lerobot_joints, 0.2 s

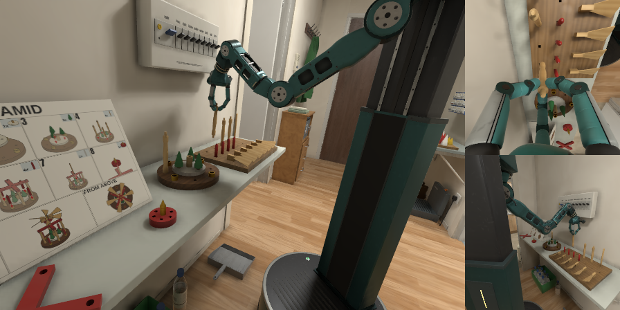R joints 51 42 87 -19 -91 -157, 398 -449 983, 2 -2 -100, -16 99 -3, 11, tips 0 -13 151, 13 7 151, -12 7 151. Torso joints 667. Base. Camera 736 501 1112, -40 -86 -32, -92 39 9
{"j1.pos": 51.1, "j2.pos": 42.4, "j3.pos": 86.9, "j4.pos": -18.5, "j5.pos": -91.4, "j6.pos": -156.6, "grip.pos": 8, "thumb_x.pos": 0.0, "thumb_y.pos": -13.3, "thumb_z.pos": 150.9, "index_x.pos": 12.5, "index_y.pos": 7.2, "index_z.pos": 151.0, "middle_x.pos": -12.0, "middle_y.pos": 6.9, "middle_z.pos": 151.2, "t1.pos": 667.1, "forward.pos": 0.0, "left.pos": 0.0, "turn_left.pos": 0.0}

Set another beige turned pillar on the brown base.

{"j1.pos": 44.3, "j2.pos": 42.5, "j3.pos": 89.7, "j4.pos": -23.3, "j5.pos": -95.9, "j6.pos": -152.6, "grip.pos": 0, "thumb_x.pos": 0.0, "thumb_y.pos": 4.6, "thumb_z.pos": 140.9, "index_x.pos": -11.3, "index_y.pos": -6.7, "index_z.pos": 134.1, "middle_x.pos": 13.0, "middle_y.pos": -6.1, "middle_z.pos": 134.2, "t1.pos": 667.1, "forward.pos": 0.0, "left.pos": 0.0, "turn_left.pos": 0.0}
